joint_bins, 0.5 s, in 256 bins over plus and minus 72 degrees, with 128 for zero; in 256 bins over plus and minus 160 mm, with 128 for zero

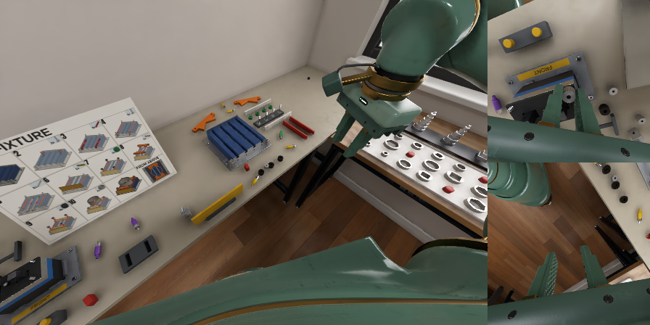R joints 90 71 -59 136 -126 140 -74, 308 -290 297, 0 -1 -100, 100 -3 0, 34. L joints 72 112 -94 118 107 -76 20, 226 540 99, -1 -1 -100, 13 99 -1, 17. Torso joints 373. Base. Camera 126 -18 552, 59 -15 -80, -25 -97 0

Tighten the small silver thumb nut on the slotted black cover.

128 128 128 128 128 128 128 78 134 128 124 128 127 126 46 74 128 128 128 128
